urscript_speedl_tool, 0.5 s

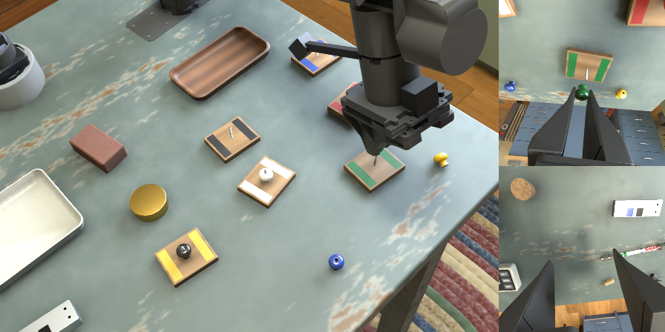R -336 470 98, -4 100 8, 69 -3 72, 75. L 104 527 395, 19 94 -28, 83 0 56, 17. Camera 586, -7 82 57, 100 9 0

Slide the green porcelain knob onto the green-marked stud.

speedl(in_tool([0.000, 0.000, 0.000, 0.00, 0.00, 0.00]), a=5) # right
rq_move(0) # right
speedl(in_tool([0.013, 0.006, 0.018, 0.01, 0.07, 0.12]), a=5) # left
rq_move(233) # left
